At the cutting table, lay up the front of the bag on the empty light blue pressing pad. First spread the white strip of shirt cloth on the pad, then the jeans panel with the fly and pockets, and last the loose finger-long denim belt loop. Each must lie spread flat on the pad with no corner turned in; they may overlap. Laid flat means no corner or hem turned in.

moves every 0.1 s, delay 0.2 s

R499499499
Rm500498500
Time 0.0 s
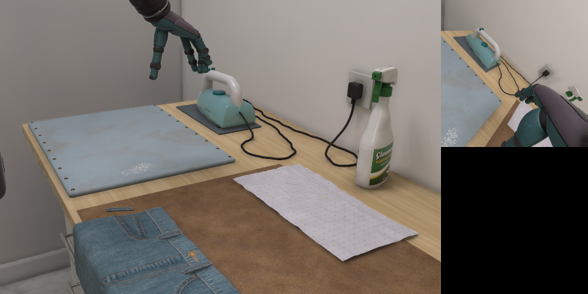C522 R479559505500600500573500568096t515488623i521606624m504606625r487607622l472604602e409459431

Ri498500500m500481499r500489501l500498501
Ri496500500m500456485r500458494l502476507
R500499498i495500500m502445462r502437467l506446496
Rm502459456r503449447l507439468
Ri498500500m502482469r502477457l505461455
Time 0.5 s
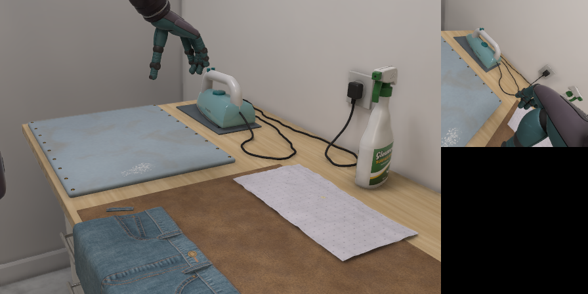C522 R479559505500600500573500568080t515488623i517606624m504561609r488562613l474577609e409459431

Rl501489465
Rm500499494r500500496l500500486
Rt500501500i500499500m500500495r500501495l500501493
R502504499500497500500t500512501i500489501
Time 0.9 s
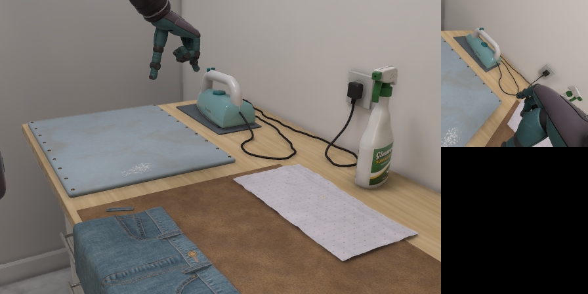C522 R479559505500600500573500568071t515488623i516605624m506543578r490539571l478538563e409459430

R507510498500493500500t500514501i500488501
R513518498500487500500t500513499i500485495
R518524497500482500500t500511493i500486488
R521528496501479500500t500513485i500487483
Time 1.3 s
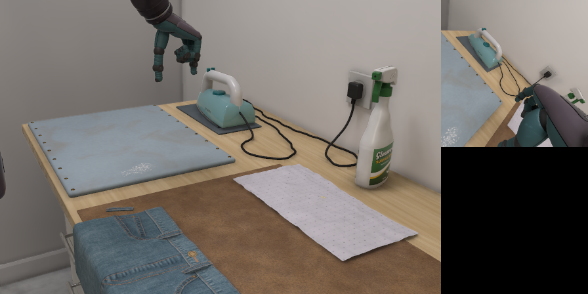C522 R481562505500600499568501573050t515502624i516591624m506543574r490540566l478539559e414460430

R522529496501477500500t501511485i501490488
R523529496502477500500t501510489i500497494
R523529496501477500500i501497499
R523529496501477500500t500505498
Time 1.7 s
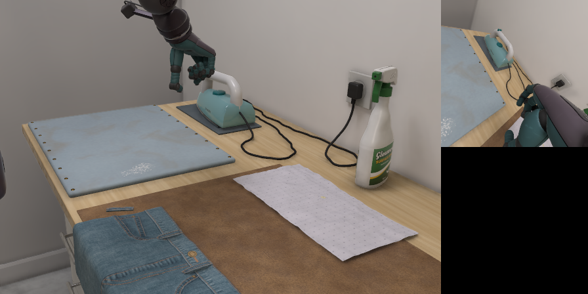C522 R488571504499600499548501588028t516516608i516576608m506543574r490540566l478539559e432467424

R522530496501477500500t500508498i501493498m500500498r500500498l501501499
R522530497501476500500t500503499i500496499m501500500r500500499l501500500
R523531497501477499500t501508498i501491497m500500498r500500497l500501498
R523531497501477499500t500496501i499502501m500500501r500500501l500500501
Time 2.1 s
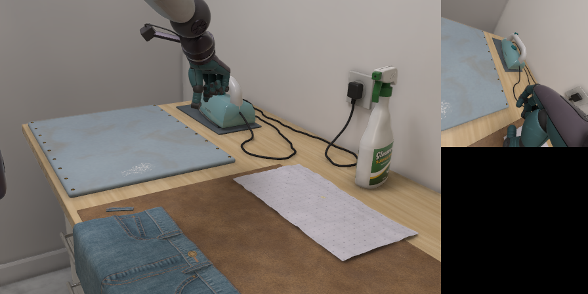C522 R495581503499600500524500597018t516524606i517571606m506543573r490540565l479539559e450480416

R522531497501477500500
R522531497501477500500
R522531497500476500500m500500501
R522531496500477500500i500501500
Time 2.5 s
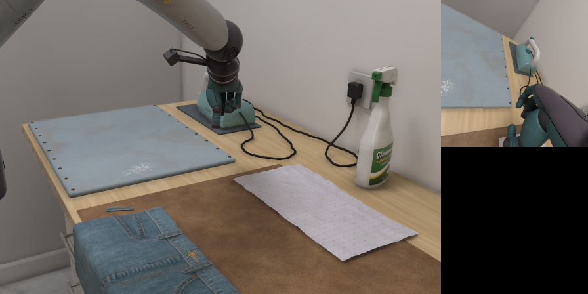C522 R503592503499600501497499600022t516521606i517573607m506543574r490540566l479539559e463496413

R522531497500477500500
R522531497500477500500
R522531497500477499500
R522531497500477499500
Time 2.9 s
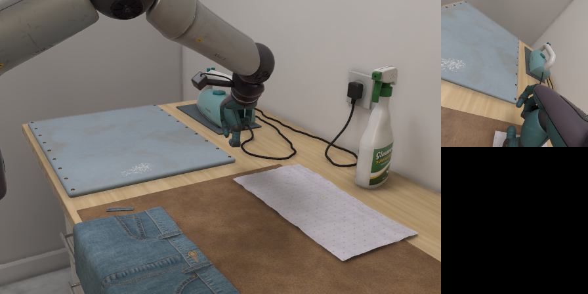C522 R511602502499600501471499596023t516520607i517573607m506543574r490540566l479539560e472512415

R522530497501477500500
R520528498500481500500
R517525498500488500500
R511518498
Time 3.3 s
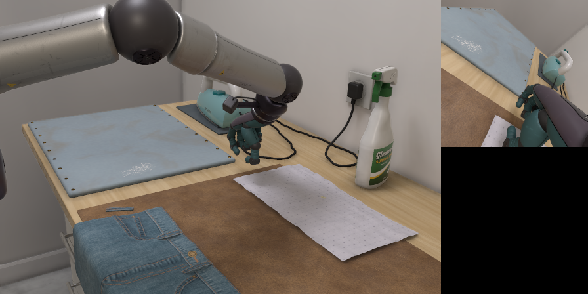C522 R518612501499600501448499585023t516520607i517573607m506543574r490540566l479539560e476528423

hold
hold
hold
hold
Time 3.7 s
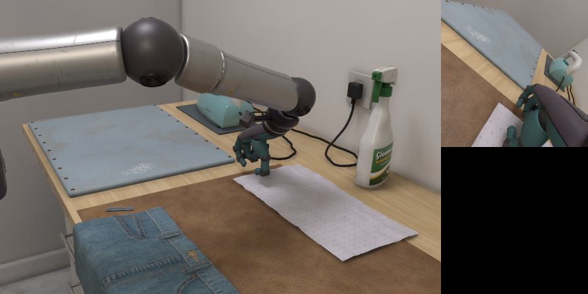C522 R521617501499600501443499582023t516520607i517573607m506543574r490540566l479539560e477534427

hold
hold
hold
R499498500
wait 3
R496504501500499500500
R493509501
R491514502
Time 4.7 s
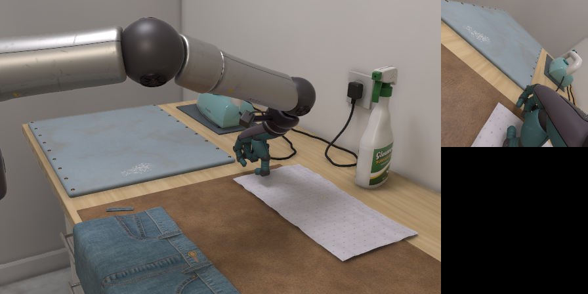C522 R522617501499600501443499582023t516520607i517573607m506543574r490540566l479539560e477534427

R491514502
R493510502
R496505501500500499500
hold
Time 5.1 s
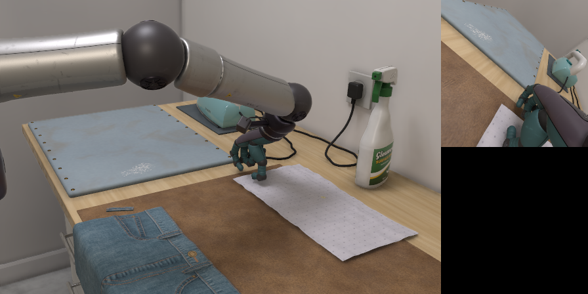C522 R519621502499600501443499582023t516520607i517573607m506543574r490540566l479539560e477536427

hold
hold
hold
R499501501
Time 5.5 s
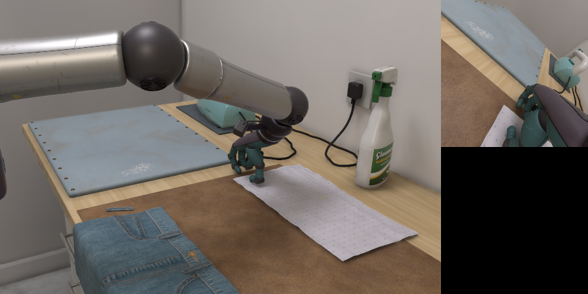C522 R519622502500600501443499582023t516520607i517573607m506543574r490540566l479539560e477536427

R499503502
R499504504
R499505504
R499499499
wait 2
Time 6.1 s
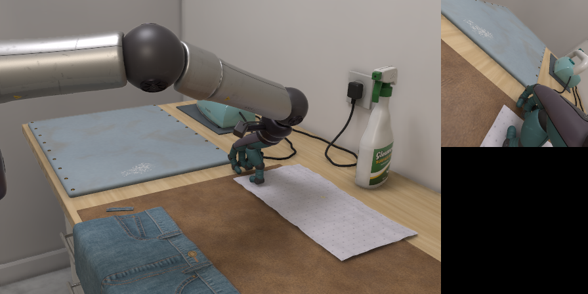C522 R519623503500600501443500582023t517520606i517573607m506543574r490540566l479539560e477537428

hold
hold
hold
hold
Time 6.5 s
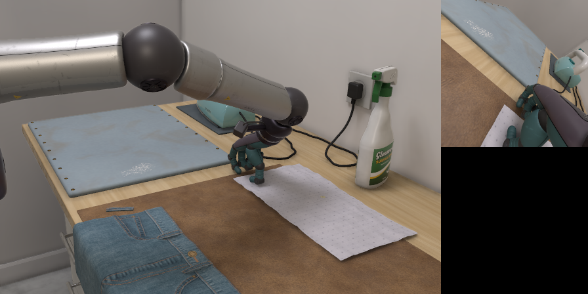C522 R519623502500600501443499582023t516520606i517573607m506543574r490540566l479539560e477536428

R499500500
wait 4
R499501500
hold
hold
Rt501505500i501495500
hold
R499500499
Ri500496500
Ri500496501
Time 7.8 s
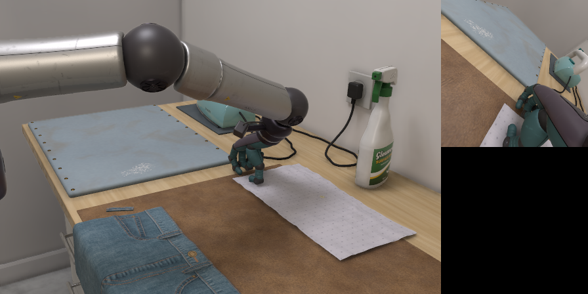C522 R519623503500600500443500582017t517524606i518569607m506543574r490540566l479539560e477536428

Rt500497501i500496501
Rt500497500i501495500
Ri501495500
Ri501495500
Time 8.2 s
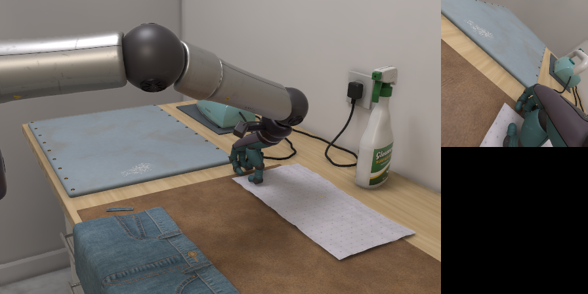C522 R519623503500600501443499582015t517523606i518564608m506543574r490540566l479539560e477536428

Ri500495500
Ri500495500
Ri500495500
Ri501496500
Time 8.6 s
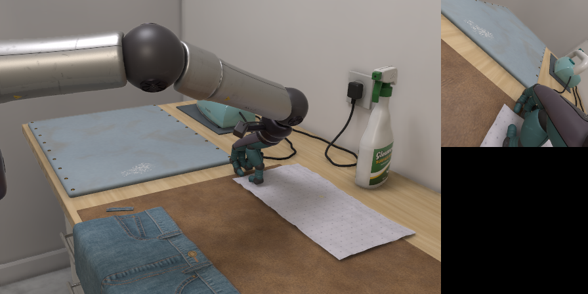C522 R519623502500600501443499582013t517523606i518558607m506543574r490540566l479539560e477536428

R499501500i501496500
Ri501496500
Ri500496500
Ri500496500
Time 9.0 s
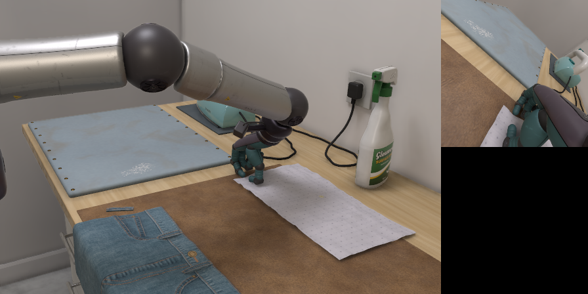C522 R519623503500600501443499582011t517522606i520553607m506543574r490540566l479539560e477536428

Ri500496500
Ri501496500
R499500499t500503500i500499499m500500499r500500499l500500499
Rt500505500i500498499m500500497r500500497l500500497
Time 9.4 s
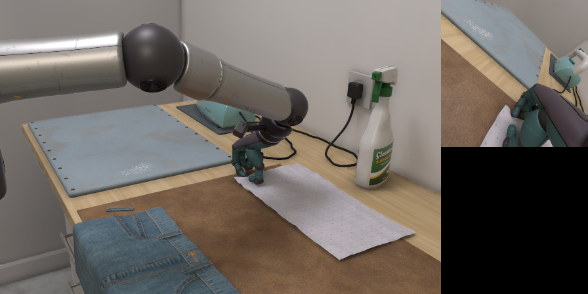C522 R519623503500600501443499582009t517522606i520549607m506543574r490540566l479539560e477536428

R499501499
Rt500503500i500498499m500500497r500500497l501501497
Rt500503500i500498499m500500497r500500497l501501498
Rm500500497l501501498
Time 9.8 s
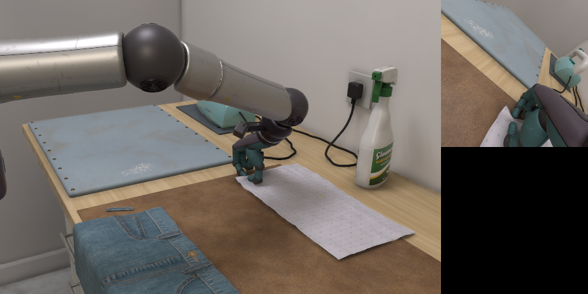C522 R519623502500600500443500582003t517527605i520547606m506543571r490540563l478540557e477536428

Rt500502500i500498499m500500497r500501497l500501498
Rt500502500m500500497
Rm500501498l500500499
Rr500501499
R499499500
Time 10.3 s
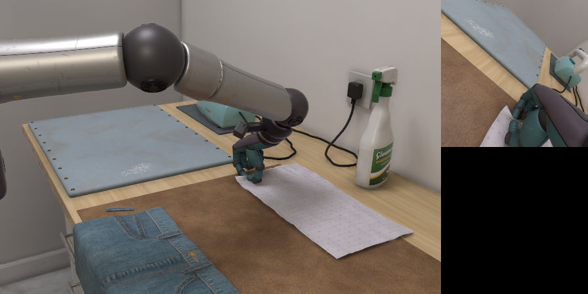C522 R519623502500600500443500582000t517531605i520545605m506544566r490542559l478541554e477536428

R499496500
R498491501
R497485504
R495478507
R493475510
R491475513
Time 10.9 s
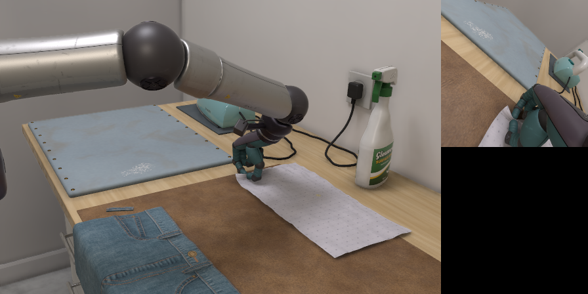C522 R519620503500600501443500582000t517531605i520545605m506544566r490542559l478541554e477534428

R492478512
R492483510
R495488506
hold
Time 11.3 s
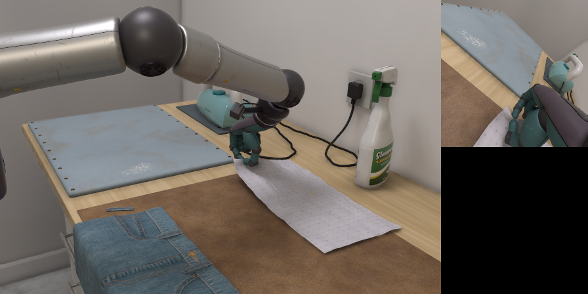C522 R516613507500600501443499582000t517531605i520545605m506544566r490542559l478541554e476529429

hold
hold
hold
R496497505
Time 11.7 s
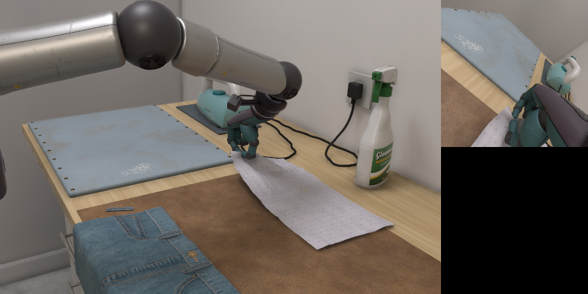C522 R516611508500600501443499582000t517531605i520545605m506544566r490542559l478541554e476528429

R492495511
R486491520
R481488527500501500500
R475486531
R470487530
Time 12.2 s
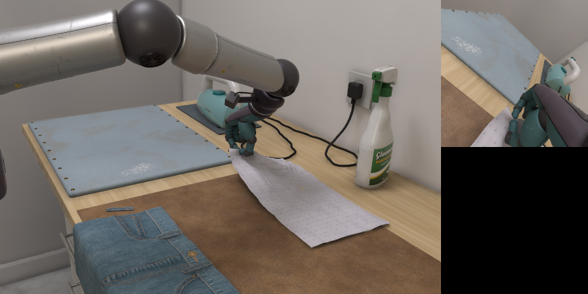C522 R513609512500600501443499582000t517531605i520545605m506544566r490542559l478541554e475526432

R463490525501501500500
R458494517
R454499508501501500500
R453503501500501500500
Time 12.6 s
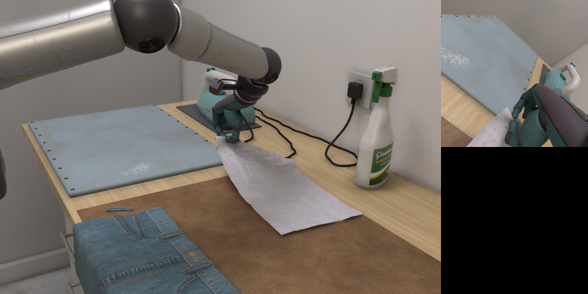C522 R503605522500600501444499583000t517531605i520545605m506544566r490542559l478541554e473520434

R453506497500502500500
R453508497
R452511498
R451512501500501500500
